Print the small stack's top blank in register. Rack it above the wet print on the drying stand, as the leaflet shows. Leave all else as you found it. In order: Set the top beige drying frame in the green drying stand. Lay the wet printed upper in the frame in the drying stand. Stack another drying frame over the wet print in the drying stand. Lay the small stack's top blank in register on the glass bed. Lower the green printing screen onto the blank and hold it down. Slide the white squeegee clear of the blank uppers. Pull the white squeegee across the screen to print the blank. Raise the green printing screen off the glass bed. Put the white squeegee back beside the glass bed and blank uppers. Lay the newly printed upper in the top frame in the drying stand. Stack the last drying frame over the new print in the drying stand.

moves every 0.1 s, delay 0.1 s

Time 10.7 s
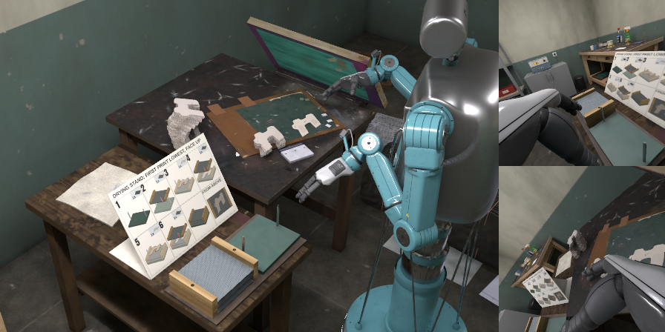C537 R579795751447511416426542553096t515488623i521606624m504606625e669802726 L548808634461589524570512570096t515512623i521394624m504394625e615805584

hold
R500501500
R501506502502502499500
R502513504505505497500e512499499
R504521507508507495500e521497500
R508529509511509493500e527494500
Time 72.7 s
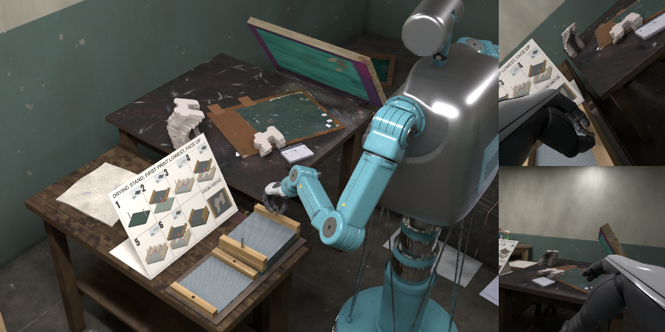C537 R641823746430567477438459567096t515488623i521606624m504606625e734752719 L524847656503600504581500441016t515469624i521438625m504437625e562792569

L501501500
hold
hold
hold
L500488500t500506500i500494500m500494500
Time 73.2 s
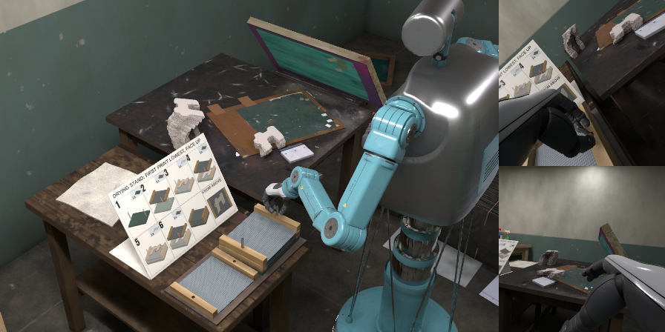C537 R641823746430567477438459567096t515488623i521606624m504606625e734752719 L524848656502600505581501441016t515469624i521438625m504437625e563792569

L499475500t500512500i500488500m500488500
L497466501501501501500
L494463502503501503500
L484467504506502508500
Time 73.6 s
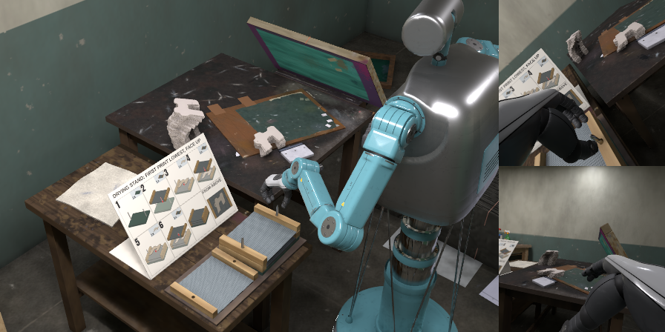C537 R641823746430567477438459567096t515488623i521606624m504606625e734752719 L523835657500600507580504440038t515480624i521427625m504426625e560789567

L474473506509503512500
L470477508510504514500e494491492
L468478508511504515500e496493493
L468479508512504516500e499496495
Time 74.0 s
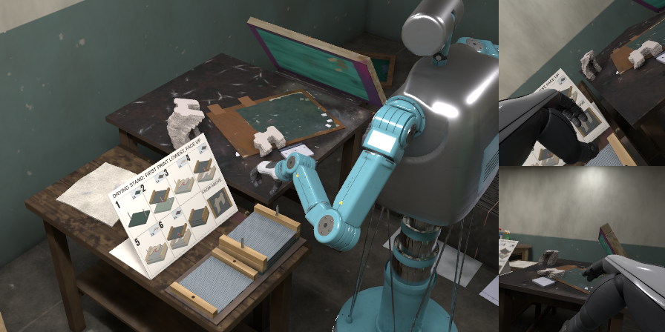C537 R641823746430567477438459567096t515488623i521606624m504606625e734752719 L510824661482596521574528439040t515481624i521426625m504426625e557786565

L469479508512504516500
L469479508511504515500
L470480508511504515500
L475484507510503513500
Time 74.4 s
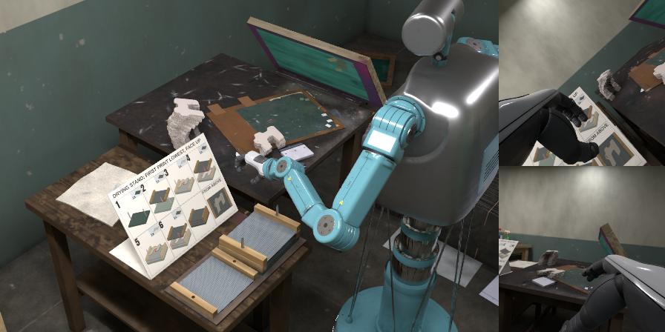C537 R641823746430567477438459567096t515488623i521606624m504606625e734752719 L496815665463585538561553441040t515481624i521426625m504425625e557786565

L481488504507502509500
L489493502504501505500
hold
hold
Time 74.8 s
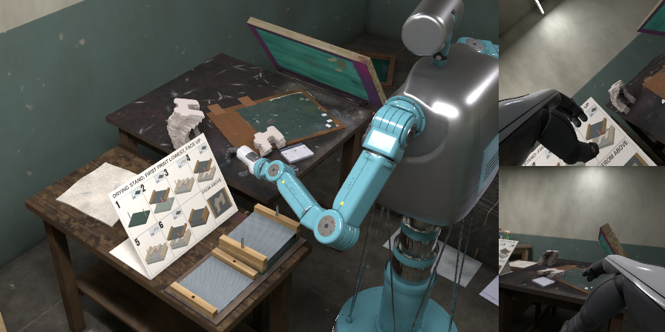C537 R641823746430567477438459567096t515488623i521606624m504606625e734752719 L491811666457579544555562444040t515481624i521426625m504425625e558787566

hold
B501498500
B503491499
B505480498
B508470498
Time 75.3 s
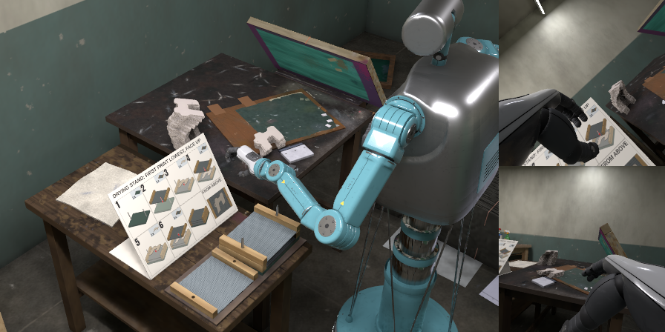C537 R642822748430567477439459567096t515488623i521606624m504606625e736752722 L491811668457578545555562444040t515481624i521426625m504425625e559787570

B511461498
B514453497
B515447496
B516442496
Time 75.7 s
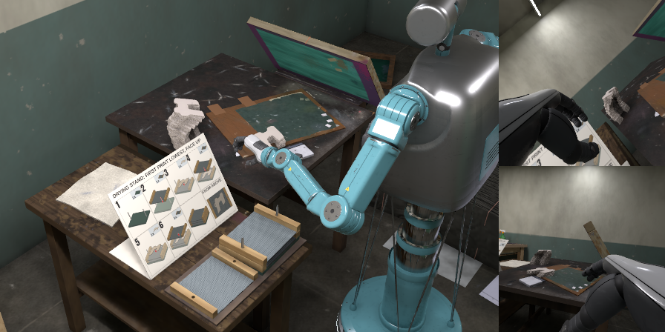C537 R649822766429567478439459568096t515488623i521606624m504606625e744752741 L499811688457578545554562443040t515481624i521426625m504425625e566787590

B517438495
B518437495
B518437496
B517439496
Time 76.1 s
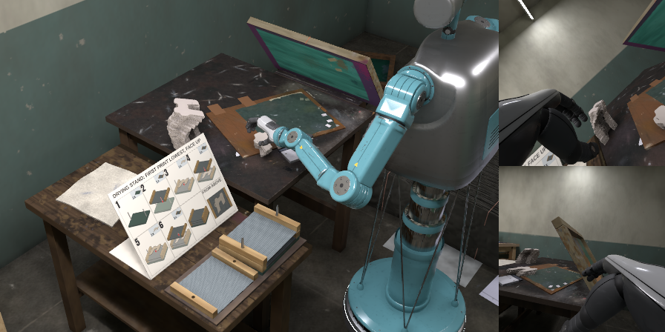C537 R662823793429567478440459569096t515488623i521606624m504606625e756752766 L510811717458579545554562443040t515481624i521426625m504425625e575787618

B516442496
B515447496
B513454496
B511462497
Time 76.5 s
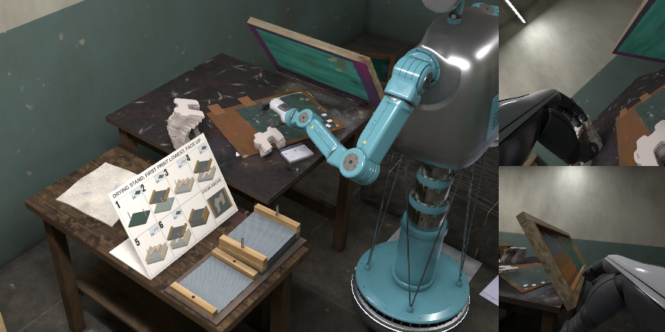C537 R673823817429567479441459569096t515488623i521606624m504606625e766752788 L520811742458579546553562442040t515481624i521426625m504425625e584787642

B509470498
B506480499
B503490499
hold
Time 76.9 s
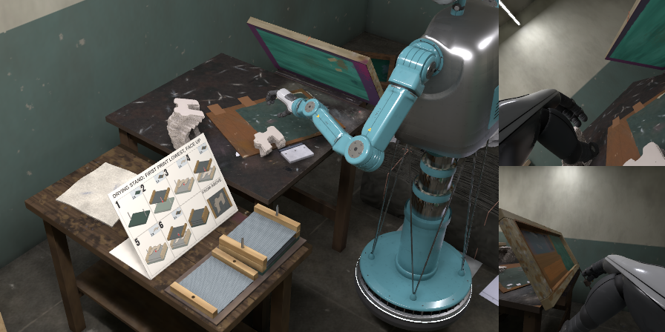C537 R678823828429567479441459570096t515488623i521606624m504606625e770752797 L525811755459579546553562442040t515481624i521426625m504425625e588787652

hold
hold
hold
hold
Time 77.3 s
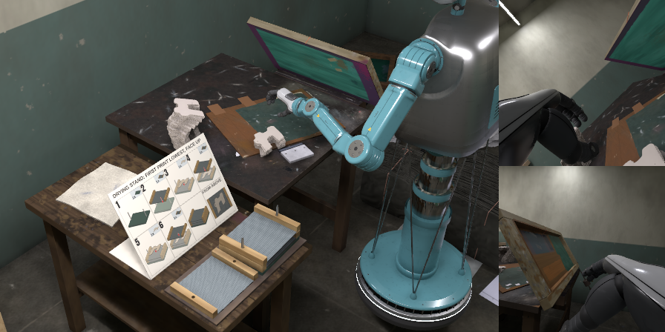C537 R678823828429567480441459570096t515488623i521606624m504606625e770752796 L525811754459579546553562442040t515481624i521426625m504425625e587787652

Lt500501501i499497501m500501499
Lt500508502i498489502m500513493
Lt500519501i496480501m501525477
Lt500527499i495474498m502529459
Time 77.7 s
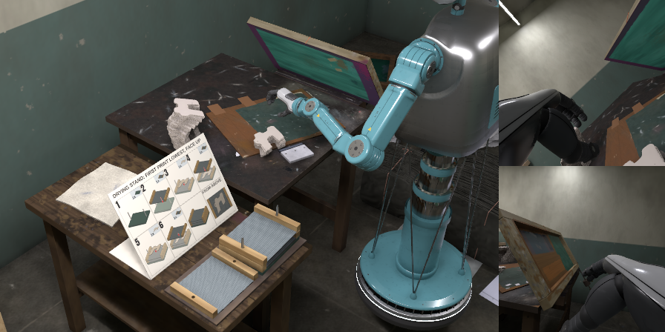C537 R678823828429567480441459570096t515488623i521606624m504606625e770752797 L525811755459579546553562442044t515485625i520419627m504433621e587787652

Lt500524497i496479496m501518461
Lm501506473
hold
Lm500500495
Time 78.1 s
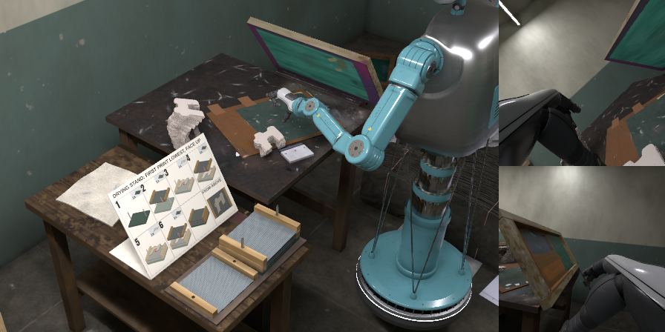C537 R678823828429567480441459570096t515488623i521606624m504606625e770752797 L525811755459579546553562442069t515511623i516398625m506456578e587787652

Lm500500498
hold
hold
L498507504496500497500t500491501i499503500
L495515509492500493500t500485501i499509500
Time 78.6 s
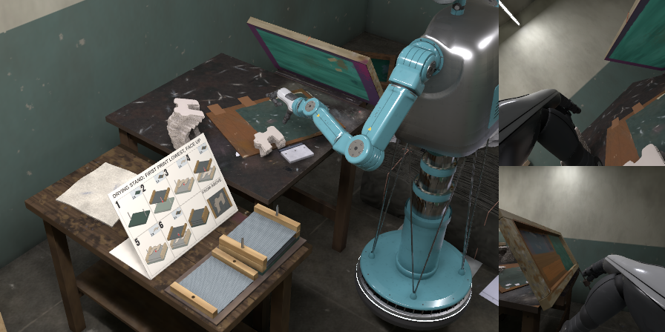C537 R678823828429567480441459570096t515488623i521606624m504606625e770752797 L525812755460580545553560440068t515511623i515400625m506456575e586787652

L493520512489500490500t500485499i499510500
L493522513488500489500t500487493i500507499
L493523512487500488500t500487486i500508491
L493524513487500488500t501489485i501511484
